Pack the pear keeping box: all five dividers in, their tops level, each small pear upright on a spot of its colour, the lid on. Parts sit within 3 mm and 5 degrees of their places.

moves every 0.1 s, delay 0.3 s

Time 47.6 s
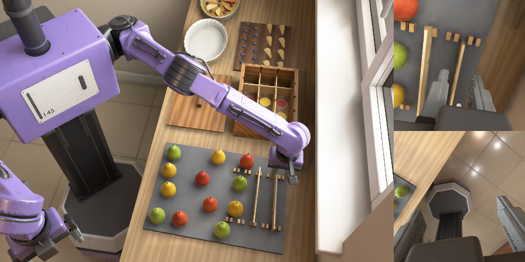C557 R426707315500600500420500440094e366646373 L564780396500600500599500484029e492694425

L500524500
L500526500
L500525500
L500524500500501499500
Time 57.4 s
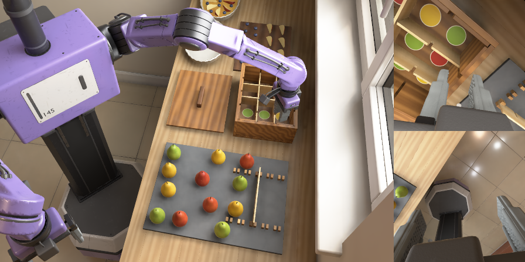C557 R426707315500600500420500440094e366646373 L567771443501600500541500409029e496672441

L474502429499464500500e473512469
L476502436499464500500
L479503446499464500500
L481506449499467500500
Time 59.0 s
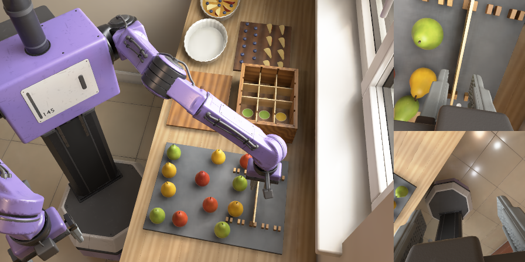C557 R426707315500600500420500440094e366646373 L547779386500600500598500481029e479687418

L500527501
L500525500
L500524500
L500521500
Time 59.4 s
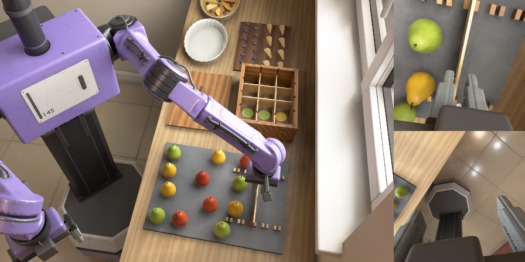C557 R426707315500600500420500440094e366646373 L547785386500600500598500481016e480690418

L500519500
L500513500
hold
hold
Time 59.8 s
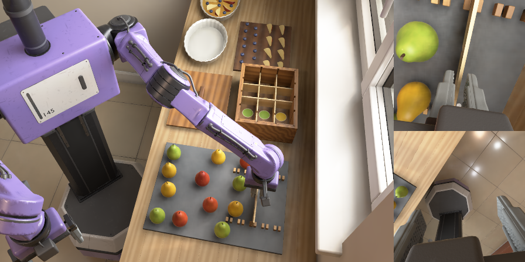C557 R426707315500600500420500440094e366646373 L547793386500600500598500481016e482696417

hold
hold
L500500500500500500484
hold
hold
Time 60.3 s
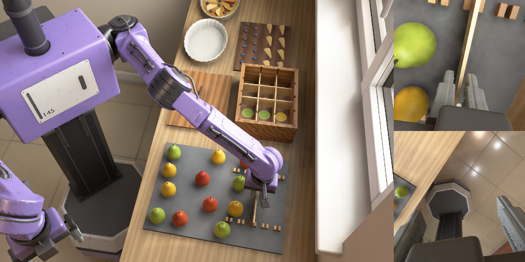C557 R426707315500600500420500440094e366646373 L547795386500600500598500481016e482698417

hold
L500496500
L500489500
L500475500
L499460501
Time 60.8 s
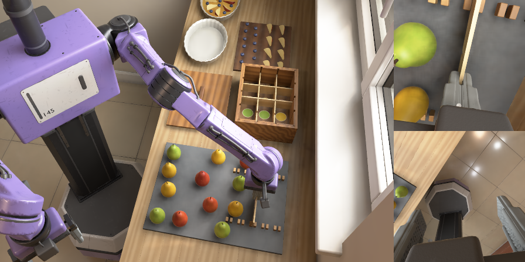C557 R426707315500600500420500440094e366646373 L547795386500600500598500481003e482697417

L499445501e488467502
L499435501e487464504
L501438508500503500500e488464507
L504451521500509500500e493466510
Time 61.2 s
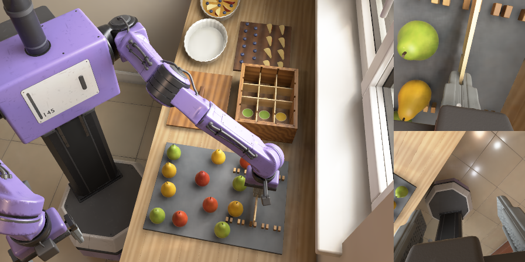C557 R426707314500600500420500440094e366646373 L548786386500600500598500481003e480690418

L507468536500517501500e497471512
L509483546500525501500
L510492553501531501500
L510498558501535500500
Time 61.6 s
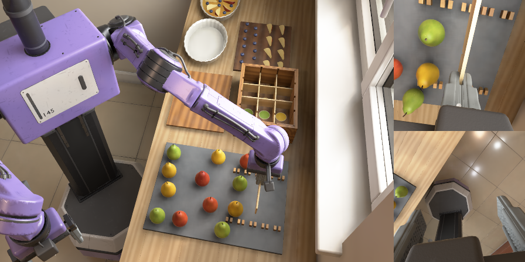C557 R426707314500600500420500440094e366646373 L548767390501600500597499475003e476678420

L511500561501536500500
L511501563500536500500
L511501564500536500500
L511502565500536500500e516485524
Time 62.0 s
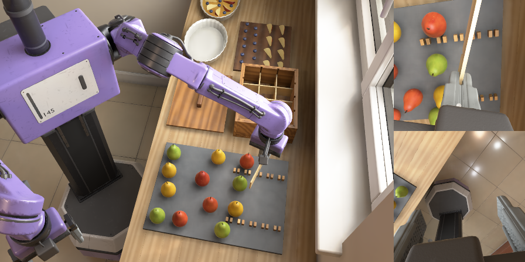C557 R426707315500600500420500440094e366646373 L551765405500600500585500448003e478673424

L511502563501537500500
L510502558501537500500
L509502551501537500500
L507502544500537500500
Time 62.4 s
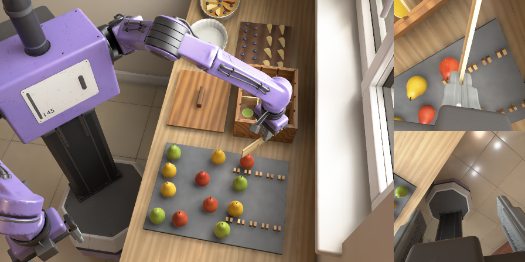C557 R426707315500600500420500440094e366646373 L555765426500600499557499418003e483667432

L508504545500534500500
L509508553500528500500
L510512554500521500500
L508513546500516500500
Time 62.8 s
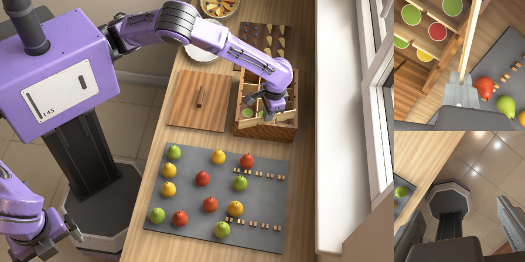C557 R426707315500600500420500440094e366646373 L558766445500600500513500401003e490662444

L505510531501511499500
L502505516501506499500e505503505
Le501502499
hold
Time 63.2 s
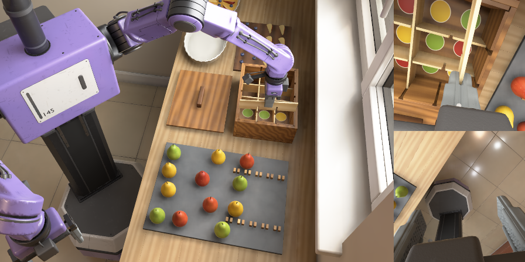C557 R426707315500600500420500440094e366646373 L561770462499600499488499401003e496662453

L500500500
hold
hold
hold
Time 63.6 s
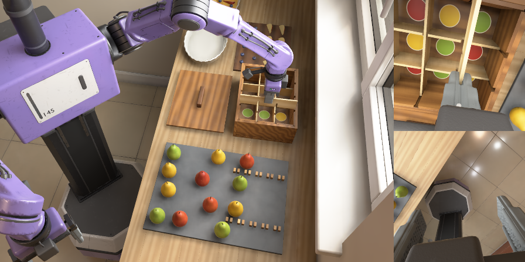C557 R426707314500600500420500440094e366646373 L561770464500600500485500401003e496663453

L501501499499500498500
L501503499499500496500
L501504499
L501505500
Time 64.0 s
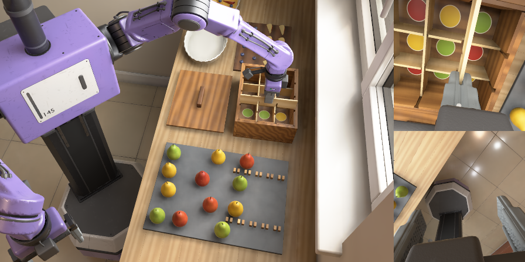C557 R426707315500600500420500440094e366646373 L561771464500600500485500401003e497663453

L501505500
L500505500
L498504500
L497503501
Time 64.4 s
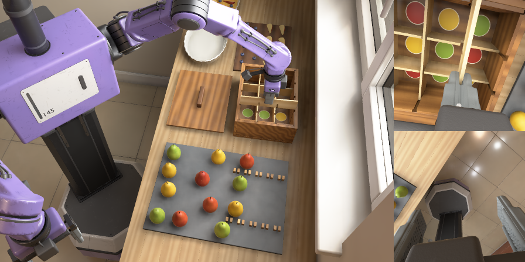C557 R426707315500600500420500440094e366646373 L562772464504600499485500401003e497663453

L497502501
L498502501
L499503500
L500504500500500501500
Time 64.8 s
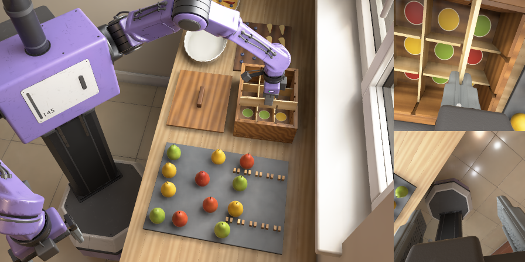C557 R426707315500600500420500440094e366646373 L561773464504600499485500401003e497663453

L501505500500500502500
L501505500501500503500
L501504500
hold
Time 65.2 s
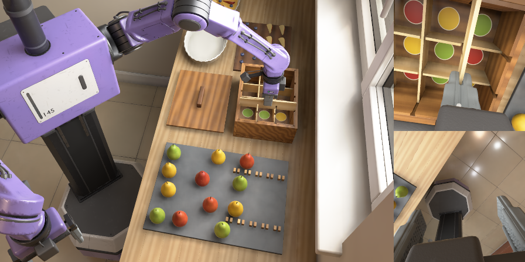C557 R426707315500600500420500440094e366646373 L561774464503600499485500401003e498664454

hold
hold
hold
L500510500
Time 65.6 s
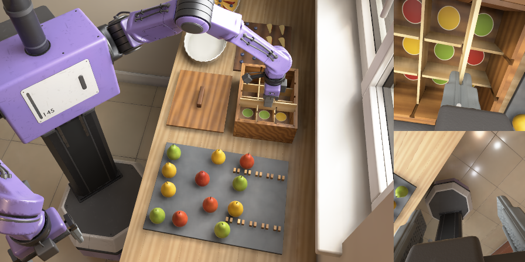C557 R426707315500600500420500440094e366646373 L562776464501600500485500401003e499666453

L500521500500500501500
L500529500
L501530500
L501526500
L500523500
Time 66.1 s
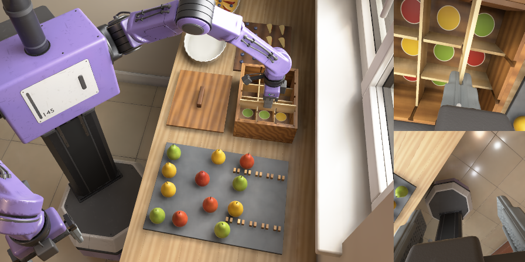C557 R426707315500600500420500440094e366646373 L561780464500600500485500401003e501669453

L499519500
L499517500
L499512500
hold
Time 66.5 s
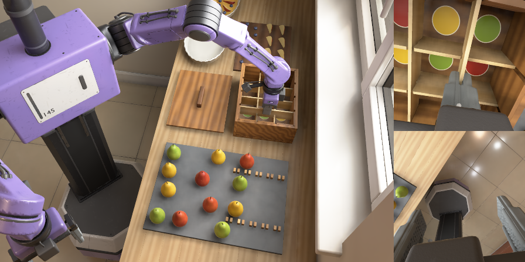C557 R426707315500600500420500440094e366646373 L562789464500600500485500401003e505674454

L500502500
hold
L500501500
hold
